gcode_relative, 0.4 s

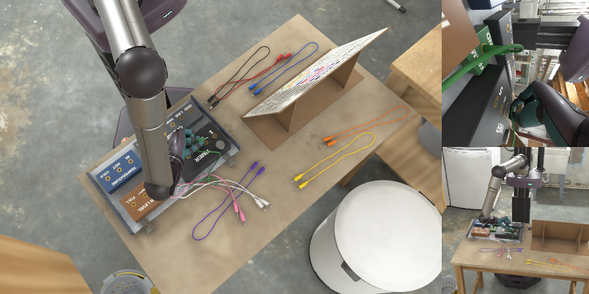R 397 -31 56, 12 80 -59, -98 20 7, 0, tips 13 37 125, 18 58 127, 7 44 64, -10 41 57, -21 41 52. Base. Camera 845 -233 1149, -33 21 -92, 63 77 -5

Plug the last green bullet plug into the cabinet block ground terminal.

G91 G1 X-16.3 Y8.2 Z17.8 A-15.4 B2.1 C1.6 S0.0
M100 (thumb) -0.8 -6.8 2.7
M100 (index) -1.5 7.1 2.7
M100 (middle) 0.0 0.9 0.5
M100 (ring) 0.3 1.8 -0.9
